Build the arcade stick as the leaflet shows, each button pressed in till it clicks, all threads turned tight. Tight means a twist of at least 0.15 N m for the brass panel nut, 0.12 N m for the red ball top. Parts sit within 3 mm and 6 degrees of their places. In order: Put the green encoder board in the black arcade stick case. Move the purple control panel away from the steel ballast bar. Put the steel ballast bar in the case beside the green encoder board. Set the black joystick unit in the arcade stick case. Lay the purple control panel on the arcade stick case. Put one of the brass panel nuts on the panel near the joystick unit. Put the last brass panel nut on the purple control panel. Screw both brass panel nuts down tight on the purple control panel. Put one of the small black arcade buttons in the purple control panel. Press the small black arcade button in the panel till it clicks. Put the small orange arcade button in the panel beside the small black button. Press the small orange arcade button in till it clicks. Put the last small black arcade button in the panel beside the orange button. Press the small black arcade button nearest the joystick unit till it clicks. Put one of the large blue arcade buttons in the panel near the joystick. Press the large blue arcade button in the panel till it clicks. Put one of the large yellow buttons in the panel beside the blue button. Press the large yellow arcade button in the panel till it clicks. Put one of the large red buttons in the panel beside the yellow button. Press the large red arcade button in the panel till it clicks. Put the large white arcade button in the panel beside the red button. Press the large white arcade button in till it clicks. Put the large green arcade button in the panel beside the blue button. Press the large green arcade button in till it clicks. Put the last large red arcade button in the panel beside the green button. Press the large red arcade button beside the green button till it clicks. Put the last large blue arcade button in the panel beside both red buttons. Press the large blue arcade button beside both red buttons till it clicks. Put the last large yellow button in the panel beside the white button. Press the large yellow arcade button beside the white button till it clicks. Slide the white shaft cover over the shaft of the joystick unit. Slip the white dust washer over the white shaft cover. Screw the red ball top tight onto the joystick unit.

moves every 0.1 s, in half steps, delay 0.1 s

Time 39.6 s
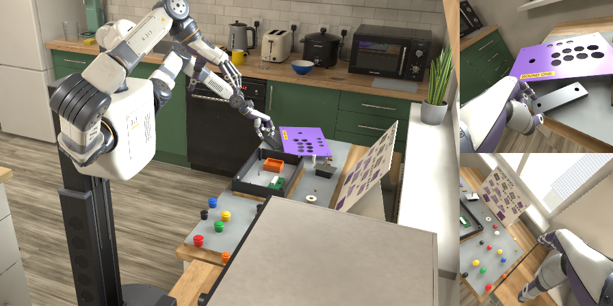C527 R491596529500600500600500495096t515488623i521606624m504606625r487607622l472604602e423586470 L546718720518594471408505460013t515467622i515423624m506455562r490457556l478458551e446629721

hold
L492498512
L485498522
L479498533
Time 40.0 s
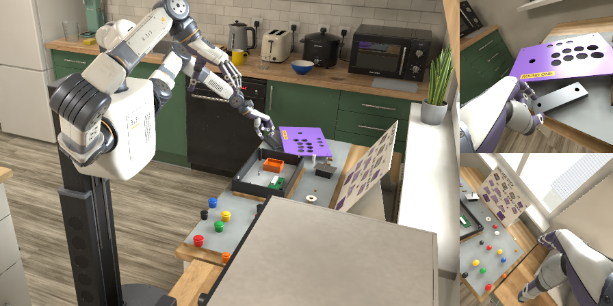C527 R491597529500600500600500495096t515488623i521606624m504606625r487607622l472604602e423586470 L545718721518594471408505460013t515467622i515423624m506455562r490457556l478458551e446629721

L479498529
L485498520
hold
hold
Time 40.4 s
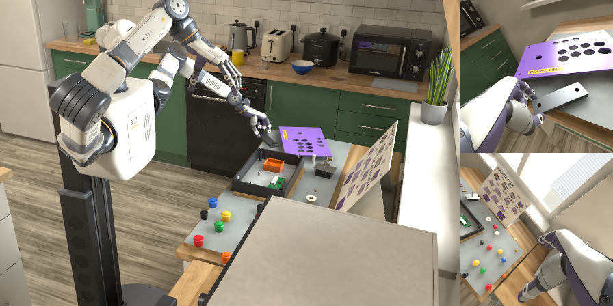C527 R491596529500600500600500495096t515488623i521606624m504606625r487607622l472604602e423586470 L542718725519594470408506460013t515467622i515423624m506455562r490457556l478458551e442631722

hold
hold
Lt502477491i504534490
L500496500t501500500i500501500
Lt500502500i501497500
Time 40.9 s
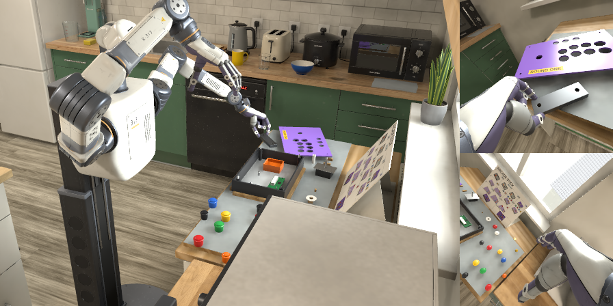C527 R491596529500600500600500495096t515488623i521606624m504606625r487607622l472604602e423586470 L542718726518594471408505460014t514468623i514424623m506455562r490457556l478458551e441631722

Lt501501499i501494500
Lt500512500i501491501m500501503r500501502l500501501
L500498500t500517501i500493501m500501506r500503503l501503503
L500492500t500513501i500499501r500501505l501502505
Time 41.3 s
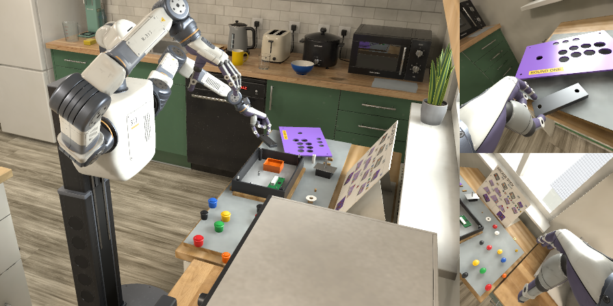C527 R491596529500600500600500495096t515488623i521606624m504606625r487607622l472604602e423586470 L542717726519594471409506460021t515473623i515419624m506455563r490457556l478458551e441631722

L500482500i500505501m500500506r500501504
L500476500t500501501i500506501m500500505r500499505l500500502
L500478500m500501505r500501505l500500503
L500486500
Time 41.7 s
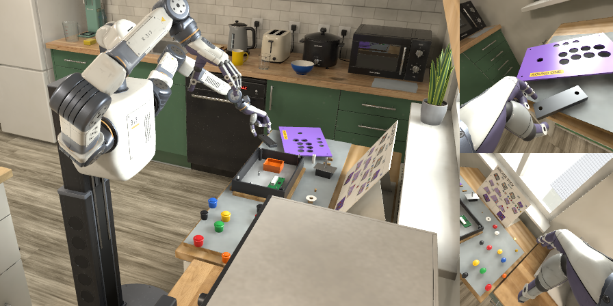C527 R491596529500600500600500495096t515488623i521606624m504606625r487607622l472604602e423586470 L542714726518594471408505460034t515486624i515419626m506456571r490459562l479461556e440629722

Lr500500502l500500503
Lm500500501r500500501
hold
hold
hold
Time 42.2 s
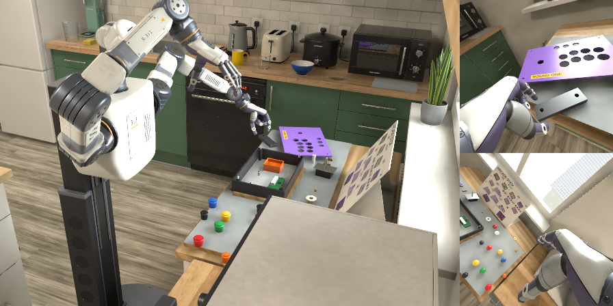C527 R491596529500600500600500495096t515488623i521606624m504606625r487607622l472604602e423586470 L542713726518594471408505460032t515486625i515421626m506457574r490459566l478461559e440629722

hold
L500502500
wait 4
Lt500503500i501496500m500500504
Lt500510501i503487501m499495522
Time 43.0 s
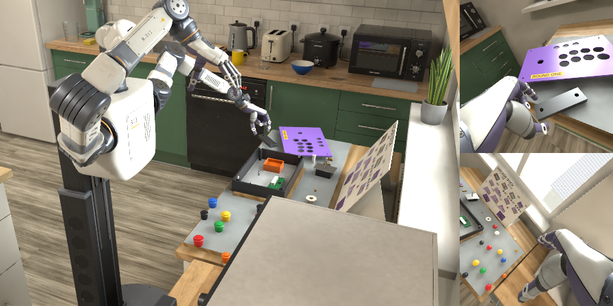C527 R491596529500600500600500495096t515488623i521606624m504606625r487607622l472604602e423586470 L542713726518594471408505460032t515486625i515421626m506457574r490460566l478461559e440629722

Lt500519500i505482500m499472543
Lt501522498i506479498m500448544
Lt501516498i506485498m501445527
Lm502465507
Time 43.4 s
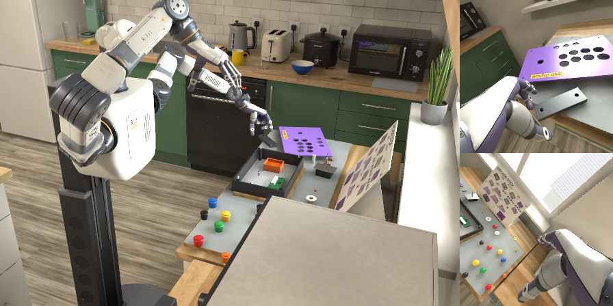C527 R491596529500600500600500495096t515488623i521606624m504606625r487607622l472604602e423586470 L542713726518594471408505460072t515504625i520402626m505432618r490460566l478461559e440629722

Lt500503499m501483500
hold
L500498498502500502500t500495501i500506501m500507500
L506488492506500506500t500483502i500512501m500512500
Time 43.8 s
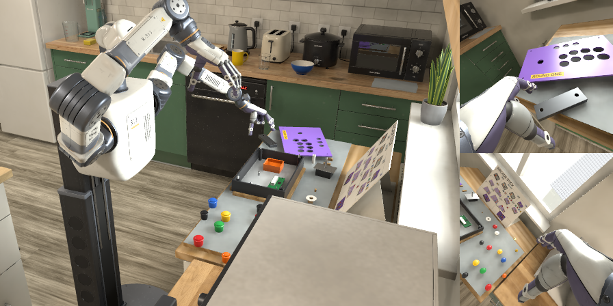C527 R491596529500600500600500495096t515488623i521606624m504606625r487607622l472604602e423586470 L542713726518594471408505460096t515512623i523396625m506394625r490460566l478461559e440629722

L511478482512500510500t500484501m500511500
L521478469520502515500t500488500m500512500
L527488459527502521500t500490500i500506499m500512500
L531498455531502523500t500494500i500509500m500512500
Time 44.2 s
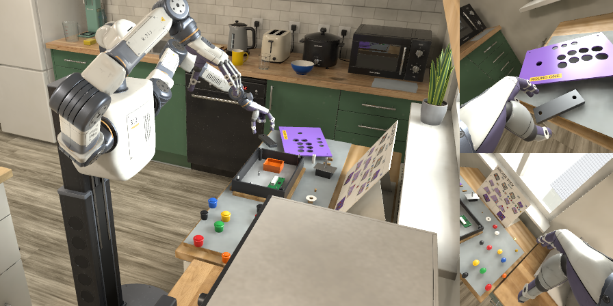C527 R491596529500600500600500495096t515488623i521606624m504606625r487607622l472604602e423586470 L543710723513597478408503461072t515495625i523408626m506408625r490460566l478461559e444623721

L531502459531500523500t500494500i500510500m500505500
L523508469525500517500i500503500m500504500
L513514482516500511500t500497500i500503500
L506512492t500497500m500503500
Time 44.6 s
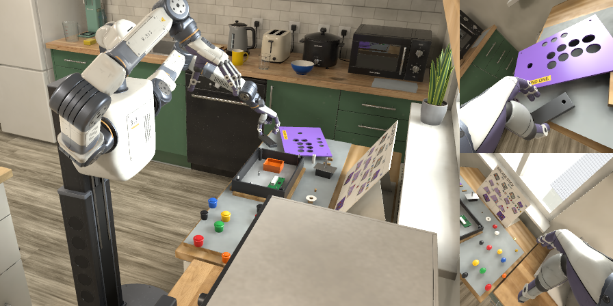C527 R491596529500600500600500495096t515488623i521606624m504606625r487607622l472604602e423586470 L548710716498600496408497461055t515488625i523418626m506419626r490460566l478461559e452627720

Lt501482498i500510499m500510498r500500498l501500499
L500502500t500495499i500502499m500503499r499500500l501500500
Lt499503500m500498500r500500501
Lt499509501r500500501l500500501
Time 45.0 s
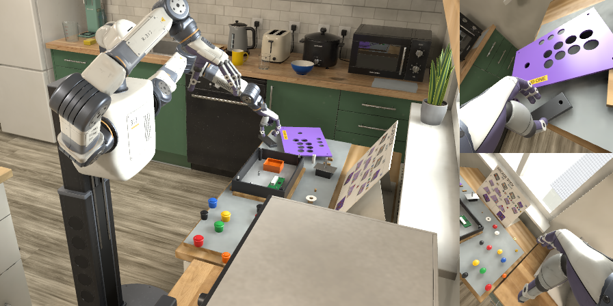C527 R491596529500600500600500495096t515488623i521606624m504606625r487607622l472604602e423586470 L549712715496600500408496461037t516477624i523424625m506426624r490460565l479461559e454629720

hold
L498512500
L496524500500498500500
L496534500
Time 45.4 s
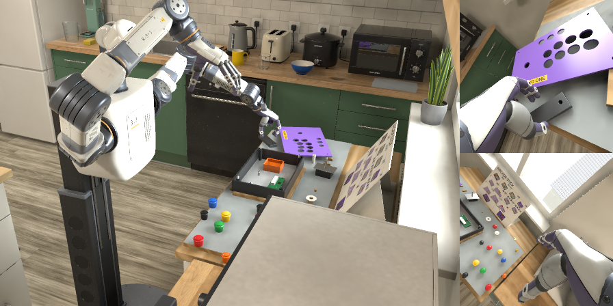C527 R491596529500600500600500495096t515488623i521606624m504606625r487607622l472604602e423586470 L549712715496600500408496461049t515485625i523421625m506421625r490460566l479461559e454629720

L498532502
L500524502
hold
hold
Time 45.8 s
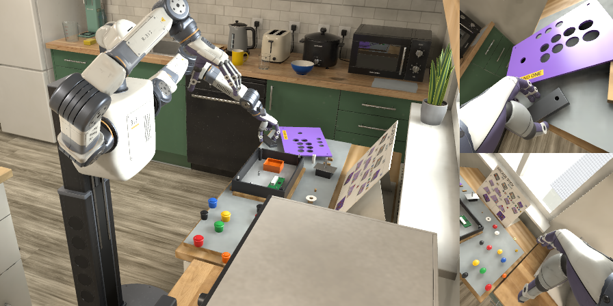C527 R491596529500600500600500495096t515488623i521606624m504606625r487607622l472604602e423586470 L548718715496600500408496460049t515485625i523420625m506421625r490460566l479461559e455631720

hold
Lt500487500i500510501m500510500
L500502500t500486499i500511500m500512500
Lt500488500i500512500m500512500
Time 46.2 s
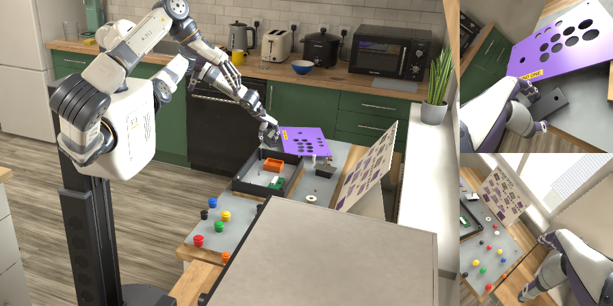C527 R491596529500600500600500495096t515488623i521606624m504606625r487607622l472604602e423586470 L548719715496600500408496460046t515483625i523422625m506423625r490460566l479461559e455631720

Lt500500499i500506500m500502500
Lt501490498i500504499m500505498
Lt503468489i498514496m499515494r500500497l500500498
Lt506451476i497524491m499524489
Lt508447470i497527490m499527487r500500497l501500497
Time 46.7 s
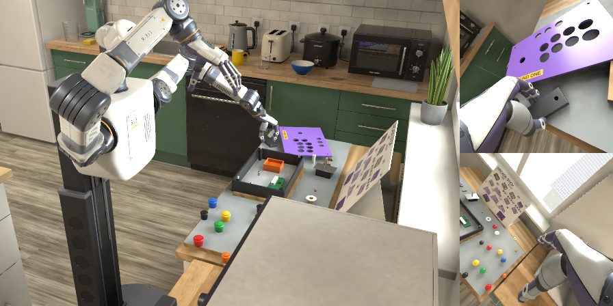C527 R491596529500600500600500495096t515488623i521606624m504606625r487607622l472604602e423586470 L548719715496600500408496460030t515476624i523431625m506431625r490460565l478461558e455631720

Lt508447470i497529489m498528486r500500497
L502498500t507448470r500500497l501499498
L500480498t506451474i496525491m492526489r500500497l501499498
L500456498t506456479i496521492m493523490r500500497l500500498
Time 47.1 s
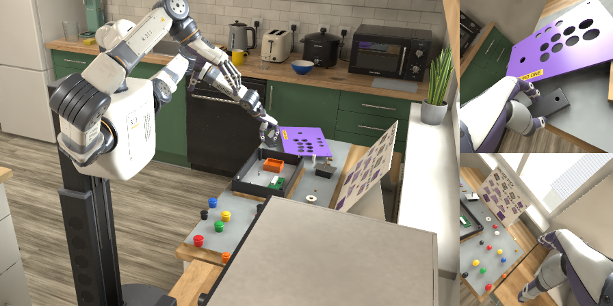C527 R491596529500600500600500495096t515488623i521606624m504606625r487607622l472604602e423586470 L548719715496600500408496460029t515475624i525432625m512431625r490460561l479460556e455631720

L500420496t506463485i497518494m496519492l500500498
L498396484500504500500t505468488i499516495m501516494r500499497l500500498
L491400456500512500500t503471490i499515496m500515494l500499498
L486422426500518500500t503473491i499514496m499514495l500499498
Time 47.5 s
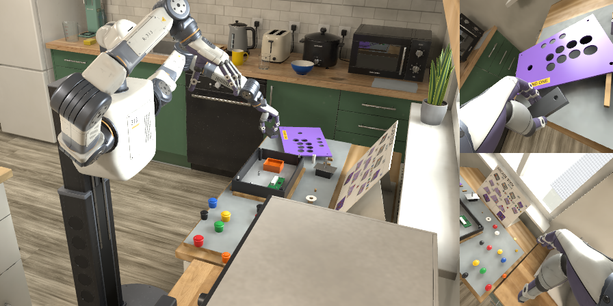C527 R491596530500600500600500495096t515488623i521606624m504606625r487607622l472604602e423586470 L548704713496600500408496462030t516475624i523430625m507431625r490459558l479460553e452626720

L479458401500524500500r499499499
L479482391500526500500l500499499
L476496385498528500500t503469489i499516496m499516494r499499499
L476498383498528500500t503465486i498518495m499518493r500499499
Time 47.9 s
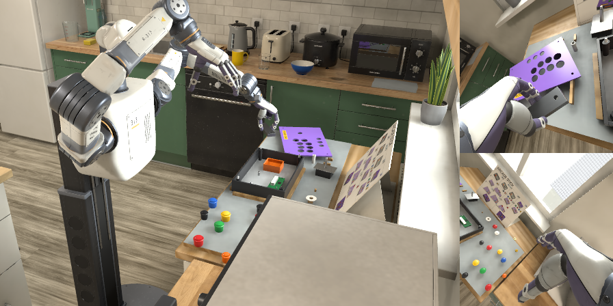C527 R491596529500600500600500495096t515488623i521606624m504606625r487607622l472604602e423586470 L544697695496600501403496477030t516476624i523430625m506431625r490458557l478459551e449623720

L474498383498530500500t503463485i498519494m499519492
L476498383500530500500
L476498385498528500500r500499500
L476498383498528500500
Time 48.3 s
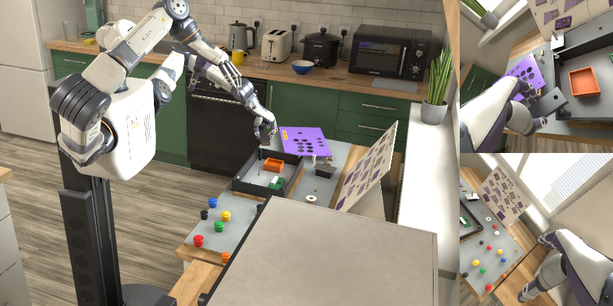C527 R491596529500600500600500495096t515488623i521606624m504606625r487607622l472604602e423586470 L540697675496600501400496494030t515476624i523431626m506431625r490458556l478458551e452626720

L474498385498528500500
L476498383500530500500
L476498383500530500500t503464486i499518494m500518493
L476500383498530500500
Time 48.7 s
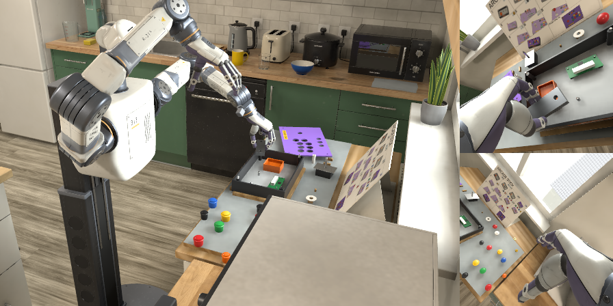C527 R491596529500600500600500495096t515488623i521606624m504606625r487607622l472604602e423586470 L535697650496600502401496516030t515476624i523431625m506431625r490457556l478458551e460635719

L476502385498528500500
L477510393498526500500t503465487i498517495
L481528413500520500500e555566464
L488548444500514500500t503467487i498516495m498517493e533548471
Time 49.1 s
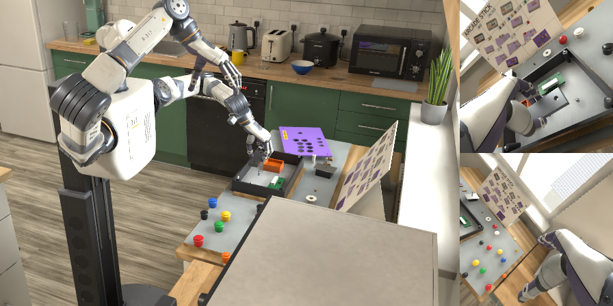C527 R491596529500600500600500495096t515488623i521606624m504606625r487607622l472604602e423586470 L530699628497600501406497533030t515476624i524431625m507431625r490457556l478458551e473652713

L493554472t503467488e512530488
L496552492t503468488e500520494
L498530500t503467488
hold
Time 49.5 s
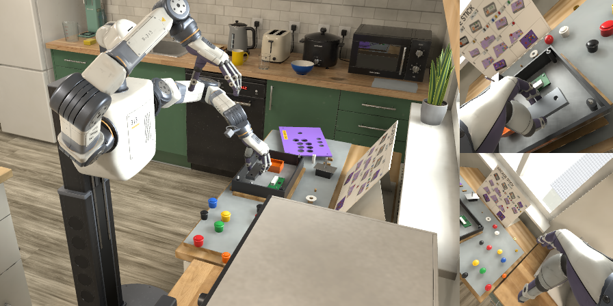C527 R491596529500600500600500495096t515488623i521606624m504606625r487607622l472604602e423586470 L529709623497600502407496537030t515476624i524431625m506431625r490457556l478458551e477659709

hold
L500496500
hold
L500502500502500498500
